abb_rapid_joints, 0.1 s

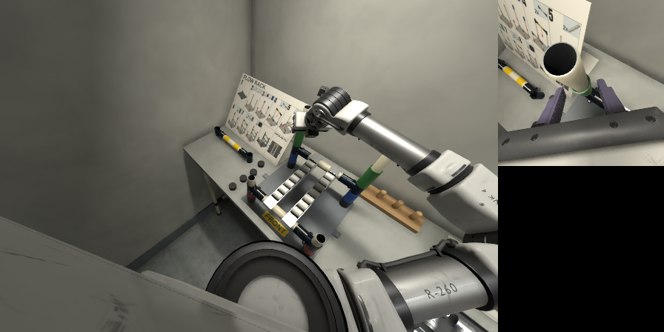R joints 70 99 -80 121 -101 65 42, 774 -22 232, 59 15 -79, 26 -97 0, 54. Torso joints 684. Base. Camera 244 23 620, 61 19 -77, 29 -96 0
MoveAbsJ [69.5,98.8,-79.7,120.7,-101.3,65.0,42.2], vmax, fine, tool0;
g_MoveTo 53.6;
Set_torso [683.6];
Set_base [0.0,0.0,0.0];

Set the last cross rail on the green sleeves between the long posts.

MoveAbsJ [72.8,100.2,-75.9,123.6,-97.2,66.9,41.3], vmax, fine, tool0;
g_MoveTo 49.6;
Set_base [-0.1,0.0,0.0];
